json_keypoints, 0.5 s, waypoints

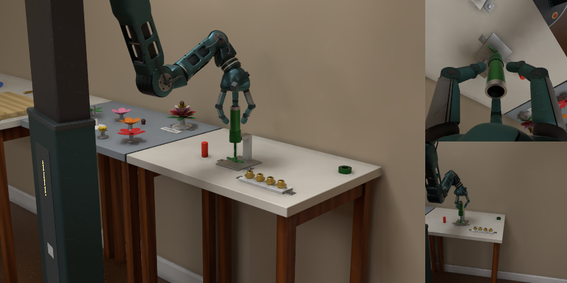R 451 22 157, 0 0 -100, -43 90 0, 44, tips 0 -30 152, 26 15 153, -26 15 153. Base. Camera -654 -1651 663, 50 82 -28, 85 -52 -1
{"arm": {"points": [451.4, 22.1, 276.8, 465.2, -6.5, 156.8, 437.7, 51.1, 156.9], "thumb": [0.0, -30.4, 152.1], "index": [26.2, 15.1, 152.7], "middle": [-26.0, 15.0, 152.6]}, "base": [0.0, 0.0, 0.000]}

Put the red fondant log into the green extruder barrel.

{"arm": {"points": [450.7, 22.3, 311.7, 464.9, -6.4, 191.7, 436.5, 51.4, 191.8], "thumb": [0.0, -31.0, 152.5], "index": [26.3, 15.7, 152.7], "middle": [-26.6, 14.9, 152.6]}}
